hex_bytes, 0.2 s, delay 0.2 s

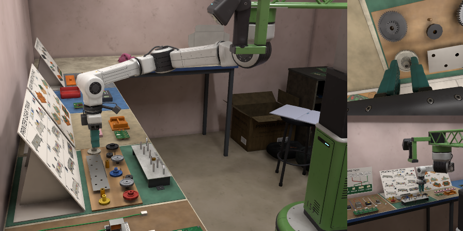R -289 579 1301, 0 100 0, 29 0 -96, 23. Base. Camera 626, 1 34 94, 100 -2 0

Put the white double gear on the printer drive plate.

80080180B800800800FF1800800800
